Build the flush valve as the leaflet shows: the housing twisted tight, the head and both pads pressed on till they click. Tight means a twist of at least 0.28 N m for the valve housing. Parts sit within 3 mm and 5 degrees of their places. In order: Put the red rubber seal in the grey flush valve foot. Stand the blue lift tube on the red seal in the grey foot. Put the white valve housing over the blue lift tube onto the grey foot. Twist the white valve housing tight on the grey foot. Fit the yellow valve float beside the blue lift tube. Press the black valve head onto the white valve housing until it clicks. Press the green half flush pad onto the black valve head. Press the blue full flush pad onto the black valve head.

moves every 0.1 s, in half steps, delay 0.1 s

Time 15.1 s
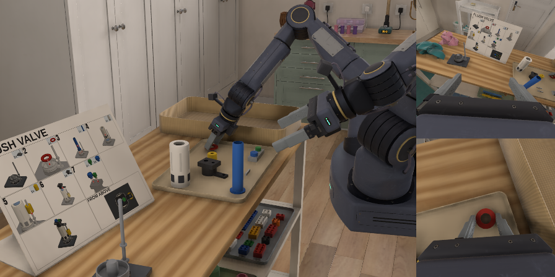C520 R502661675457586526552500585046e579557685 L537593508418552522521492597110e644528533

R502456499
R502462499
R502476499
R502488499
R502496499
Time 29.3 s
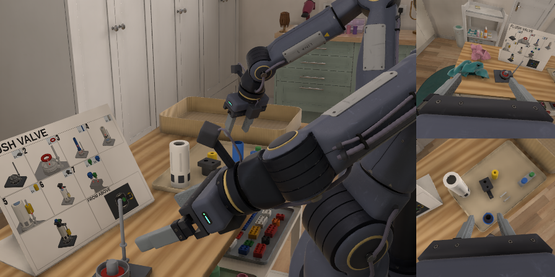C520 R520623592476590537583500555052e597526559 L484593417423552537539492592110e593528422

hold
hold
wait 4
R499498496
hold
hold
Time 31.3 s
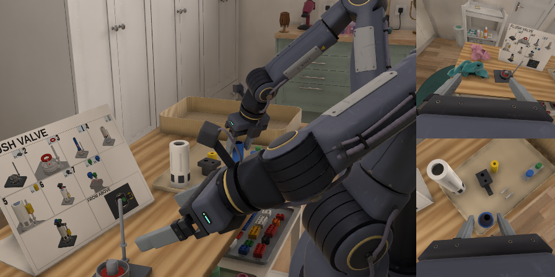C520 R521634592476590536584500555052e593530565 L484593417423552537539492592110e593528422

R499498498502500499468
hold
R499500498500500500500
hold
hold
hold
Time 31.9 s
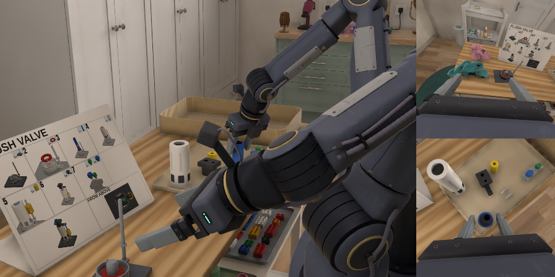C520 R521634592476590537584500555034e593530565 L484593417423552537539492592110e593528422

hold
hold
R499492498
R499478498
R497464499
R497456499
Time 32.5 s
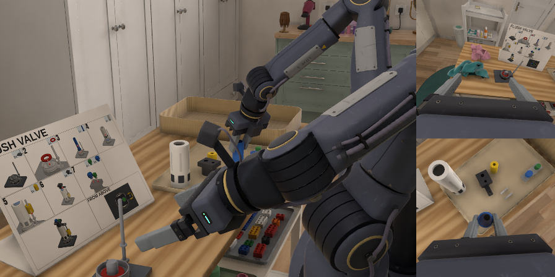C520 R521632592476590537584500555031e595528563 L484593417423552537539492592110e593528422

R497456499
R499464498
R499478498
R499490498
hold
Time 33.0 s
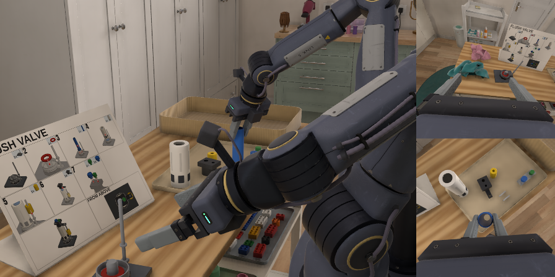C520 R521623592476590537584500555031e598526558 L484593417423552537539492592110e593528422

hold
hold
R490492485500496500500
R479484468500490500500
R467474449502484499500
R458470437500480500500
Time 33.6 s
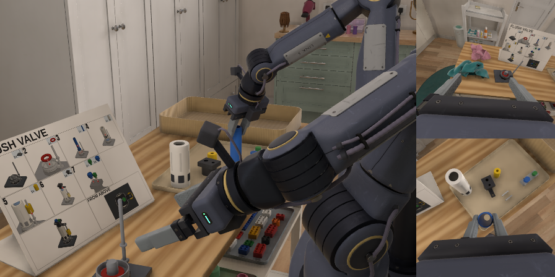C520 R518621588474590536581500558031e598526558 L484593417423552537539492592110e593528422

R448462424500474500500
R445458414500472500500
R442456407500470500500
R442456407500470500500
R438454404500468500500
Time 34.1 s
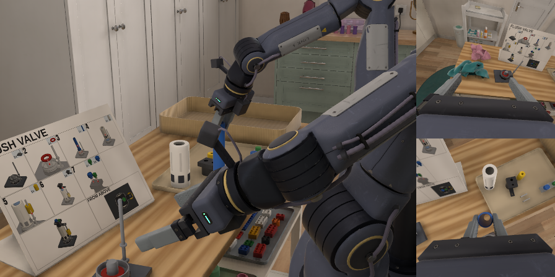C520 R504610565466590528563499578031e594526558 L484593417423552537539492592110e593528422

R438454404498470501500
R438454404498470501500e449514524
R440456408500470500500e442516523
R440454408500468500500
R441454405500468500500
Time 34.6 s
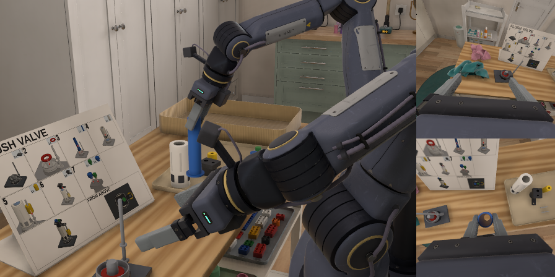C520 R490599544461590519543500590031e584529563 L484593417423552537539492592110e593527422

R442454402500468500500
R441456405500470500500
R441454405500470500500
R440454403500470500500
R443458404498470501500
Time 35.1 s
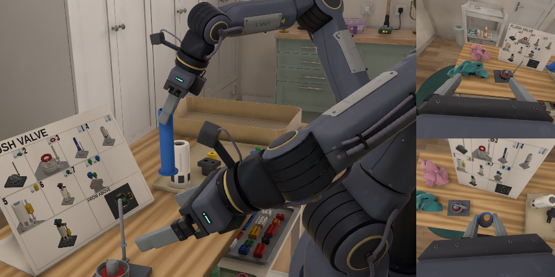C520 R474586517457590506513500599031e561534560 L484593417423552537539492592110e593528422

R443460404499470503500
R440468401501468502500
R440480401501468502500
R440502403500468500500
R444524406498470501500
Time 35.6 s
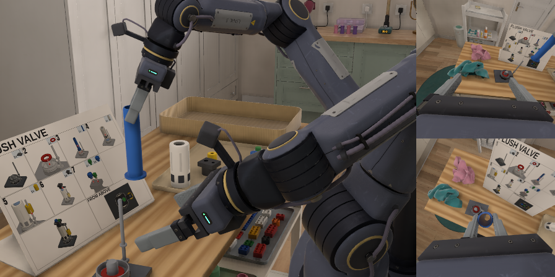C520 R460579495457590495488500599031e545539550 L484593417423552537539492592110e593528422

R451556420498474501500
R463580439501480502500
R476598460501486502500
R486604475498492501500
R494596490498496501500
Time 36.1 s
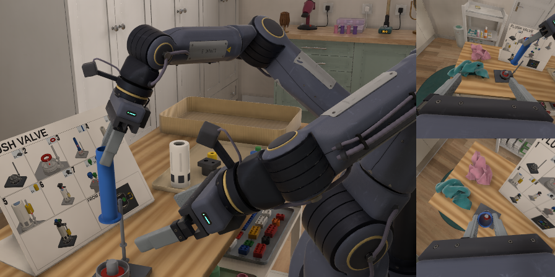C520 R451597479458590487470499595031e531549541 L484593417423552537539492592110e593528422

R497582497
R499560498
R500542500
R500522500
hold
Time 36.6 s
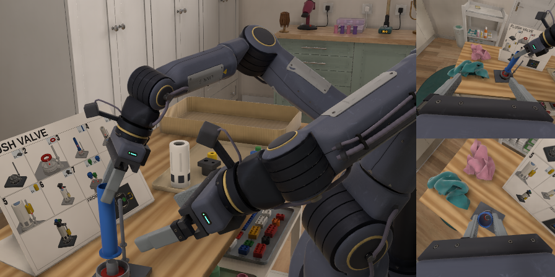C520 R450615478458590486469500595031e527555543 L484593417423552537539492592110e593528422

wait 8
R500500500
hold
hold
R500500500
hold
hold
hold
hold
hold
R498516501
R499530503
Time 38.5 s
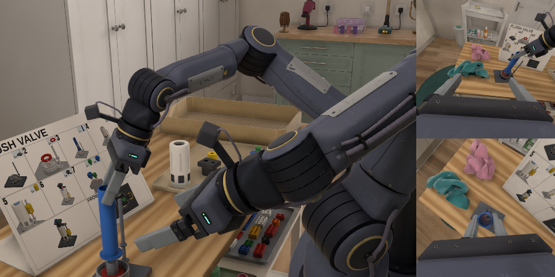C520 R450615478458590486469500595031e527555544 L484593417423552537539492592110e593528422

R499540503
R500536500
R500536500
R500532500
R500520500
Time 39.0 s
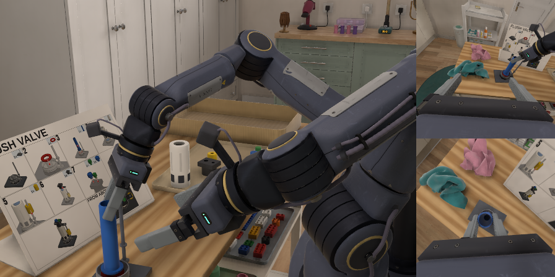C520 R450624479458590486469500595031e525557544 L483593417423552537539492592110e593528422

hold
hold
R499502498500500500515
R499502498500500500513
hold
hold
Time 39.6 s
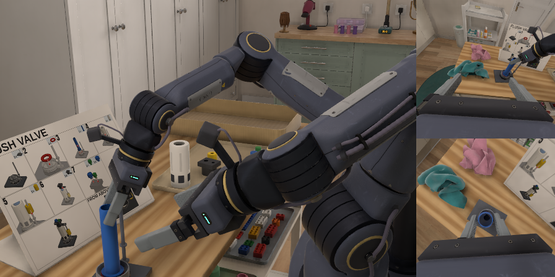C520 R450626479458590486469500595046e525558544 L483593417423552537539492592110e593528422

hold
R500500500
hold
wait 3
R500484500500500500534
R499464503
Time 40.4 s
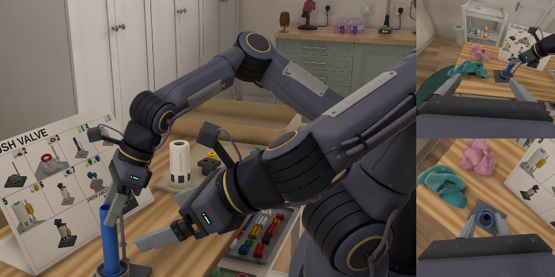C520 R450626479458590486469500595044e525558544 L483593417423552537539492592110e593528422

R501446514499504498500
R507440534499508498500
R513446566501514497500
R519458591501520497500
R522478605500524496500e544480556
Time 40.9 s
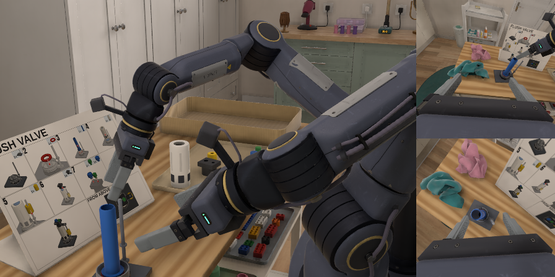C520 R453612491458590490478501598078e533551551 L483593417423552537539492592110e593527422

R522490610502524495500
R522502612502524495500
R524506609500524496500
R524512611500524494500
R523514613500524494500
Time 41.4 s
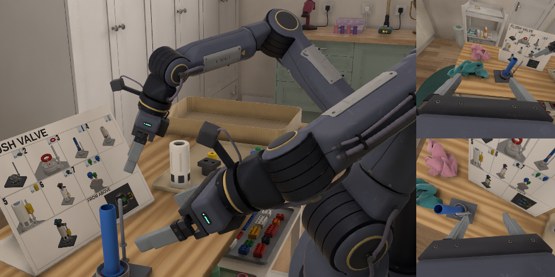C520 R459611520461592499499501600078e545547564 L484593417423552537539492592110e593528422

R522516612500524494500
R524516609500524496500
R524516611500526496500
R524516609500526496500
R524516611500524496500
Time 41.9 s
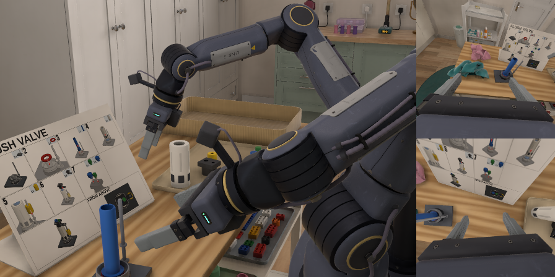C520 R465615546465593506519501598078e554546572 L483593417423552537539492592110e593528422

R524516611500524496500
R524514611500524494500
R523516607500524494500
R524518609500524496500
R524520611499524496500
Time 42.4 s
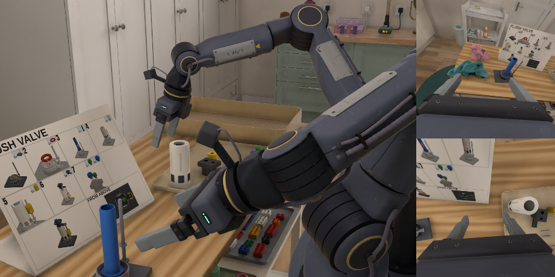C520 R471619574471595512540500592078e563547578 L483593417423552537539492592110e593528422

R523522607499524496500
R522524599499524496500
R519524587499520496500
R518526573499516498500
R509528546501510497500
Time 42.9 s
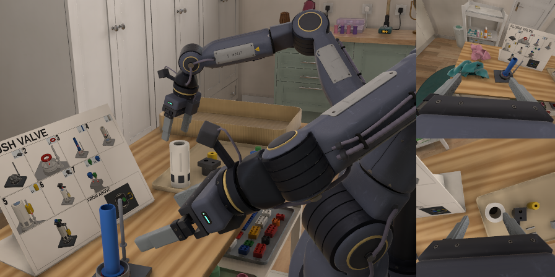C520 R477626601477596515558501582078e566552584 L483593417423552537539492592110e593528422

R505526524502506499500
R500514506
hold
hold
hold
hold
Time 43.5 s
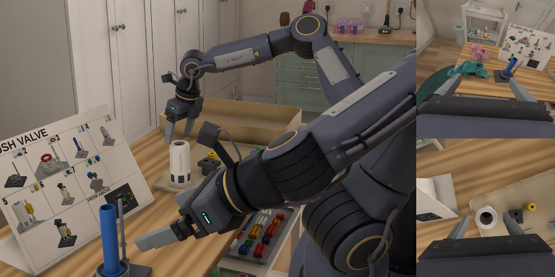C520 R478630605478596517560500580078e566553585 L483593417423552537539492592110e593528422

hold
R499498496
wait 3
R501510497
R503524497
R504536499e498516512
